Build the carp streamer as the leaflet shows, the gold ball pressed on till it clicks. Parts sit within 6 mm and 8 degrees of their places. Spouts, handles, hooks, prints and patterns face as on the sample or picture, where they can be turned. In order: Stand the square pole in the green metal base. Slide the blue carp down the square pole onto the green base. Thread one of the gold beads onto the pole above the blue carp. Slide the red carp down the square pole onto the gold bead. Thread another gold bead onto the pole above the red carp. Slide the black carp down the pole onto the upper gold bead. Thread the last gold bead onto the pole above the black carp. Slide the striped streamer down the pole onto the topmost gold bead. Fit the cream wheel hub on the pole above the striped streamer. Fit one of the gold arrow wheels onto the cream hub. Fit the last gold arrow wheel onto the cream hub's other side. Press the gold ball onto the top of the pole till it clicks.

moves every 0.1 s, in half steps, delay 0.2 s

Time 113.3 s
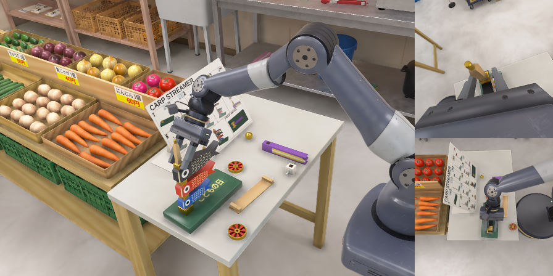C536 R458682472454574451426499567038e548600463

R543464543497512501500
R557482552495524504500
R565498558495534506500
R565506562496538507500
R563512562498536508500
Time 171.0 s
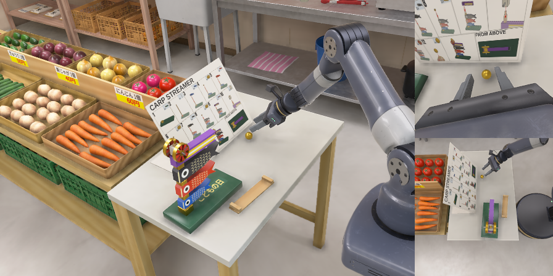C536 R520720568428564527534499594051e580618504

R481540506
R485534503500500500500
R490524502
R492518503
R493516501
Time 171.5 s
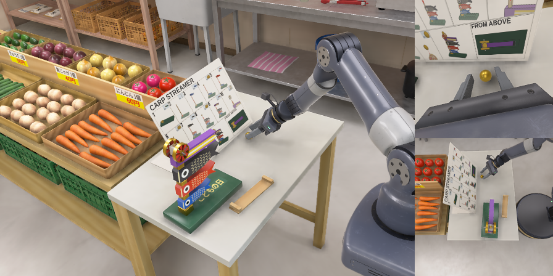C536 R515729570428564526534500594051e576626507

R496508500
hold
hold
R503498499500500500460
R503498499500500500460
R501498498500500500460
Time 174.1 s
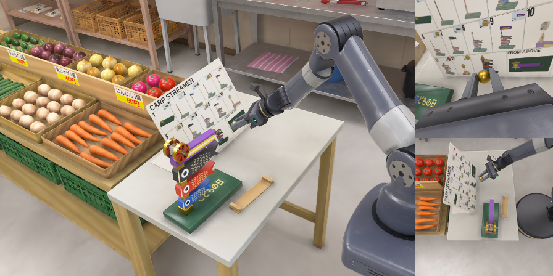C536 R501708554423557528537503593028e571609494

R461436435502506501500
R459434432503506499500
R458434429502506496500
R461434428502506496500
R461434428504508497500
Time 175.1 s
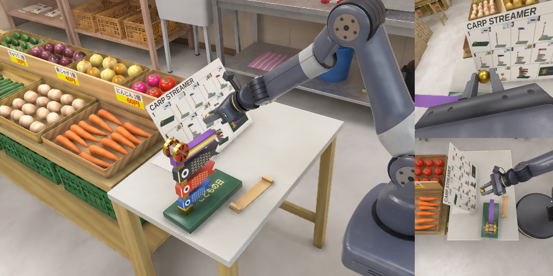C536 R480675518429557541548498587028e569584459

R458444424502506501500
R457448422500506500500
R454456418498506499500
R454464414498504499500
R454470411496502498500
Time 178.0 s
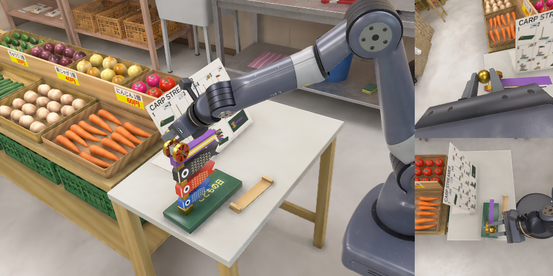C536 R457655472434564539552502585028e568579436

R504508502
hold
hold
hold
R502500501
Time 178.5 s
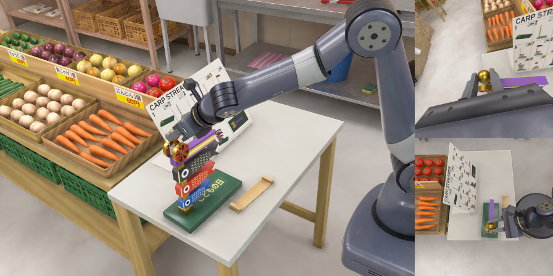C536 R459658474434564539552502585028e568579437

R502506501
R502510501
R502510501
R503510499
R503510499
R502510501
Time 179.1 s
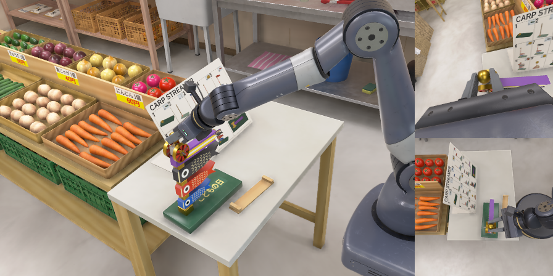C536 R459660474434564539552502585028e568579437

R502508501
R502510501
R502514501
R502518501
R502522501
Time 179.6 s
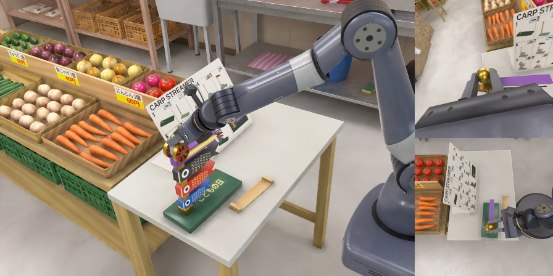C536 R459662474433563539552503585028e566580437

R501524503
hold
R499500502500500500500
R501500503499500497500
hold
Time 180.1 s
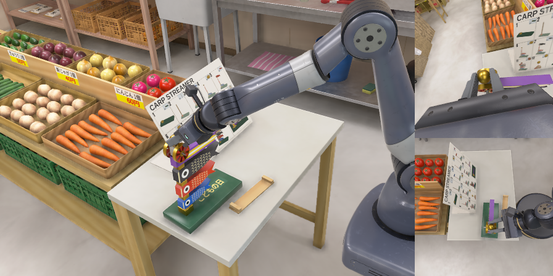C536 R459662474432562540552503585028e566580437

hold
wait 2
R504502500498500499535
R504502500499500497500
hold
hold
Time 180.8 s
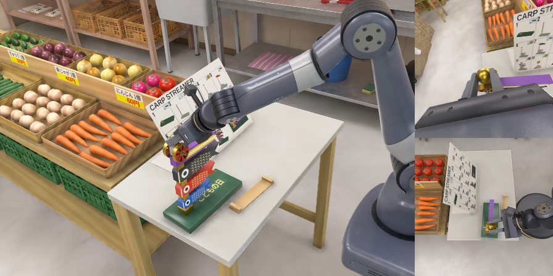C536 R459662474433563539552503585028e567580437

hold
hold
R504496500
R512488495
R524476488
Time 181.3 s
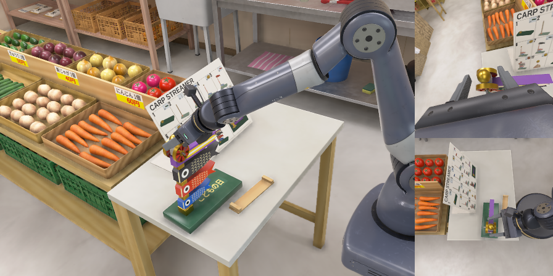C536 R459662474434564539552502585063e566580437

R538462479
R549452474
R553450471
R551452470
R540462478
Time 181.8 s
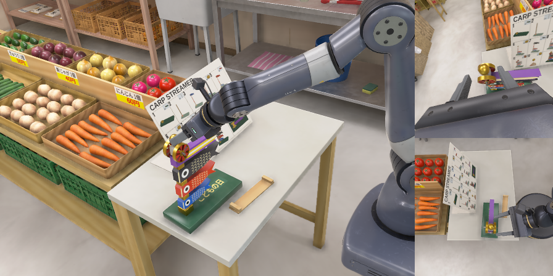C536 R466655470434564539552502585063e576576434

R528474485
R513488493
hold
hold
hold
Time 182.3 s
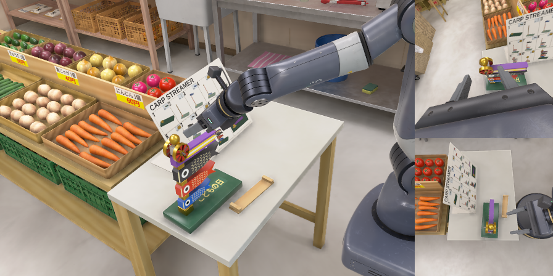C536 R476646464434564539552502585063e589573431

hold
hold
hold
hold
hold
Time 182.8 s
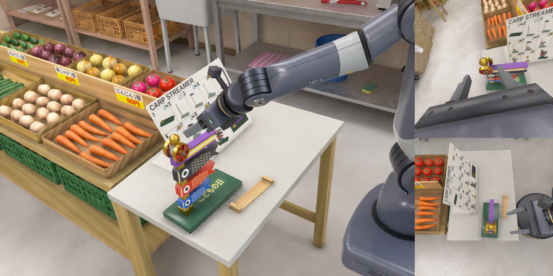C536 R476646464434564539552502585063e588573431

hold
hold
hold
hold
hold
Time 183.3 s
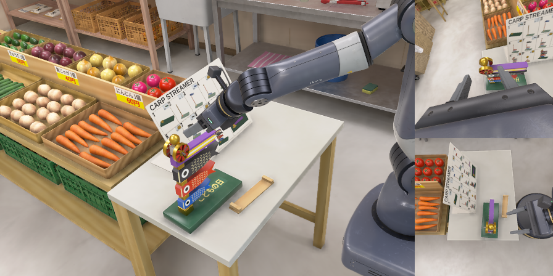C536 R476646464434564539552502585063e588573431

done
